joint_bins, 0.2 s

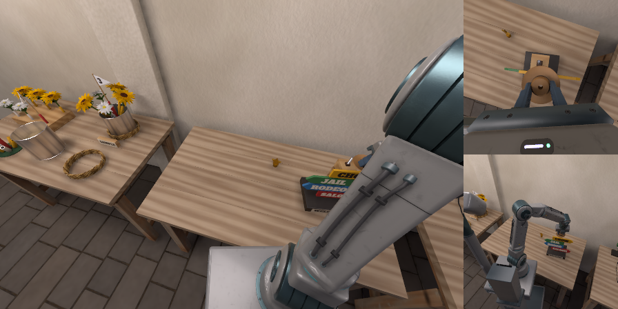R joints 26 8 -28 117 27 49 104, 380 -305 339, 32 3 -95, 11 -99 1, 36. Torso joints 555. Base. Camera 3 149 804, 66 0 -75, -1 -100 0

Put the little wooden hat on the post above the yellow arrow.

129 130 128 129 130 126 126 61 128 128 128 128
